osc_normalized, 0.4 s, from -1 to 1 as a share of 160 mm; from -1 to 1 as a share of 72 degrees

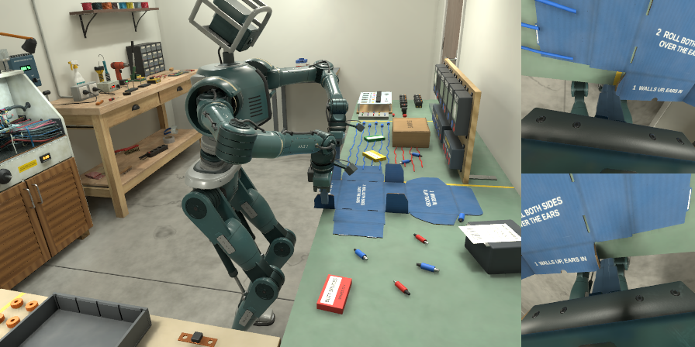R 374 -203 53, 0 24 -97, 1 -97 -24, 0. L 380 105 54, 0 -24 -97, -1 -97 24, 0. Base. Camera 515 -1283 607, -28 88 -39, 96 27 -8

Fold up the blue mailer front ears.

[0.004, 0.245, 0.040, 0.060, 0.000, -0.003, 1.00, -0.007, -0.247, 0.044, -0.061, 0.006, 0.000, 1.00, 0.000, 0.000, 0.000]
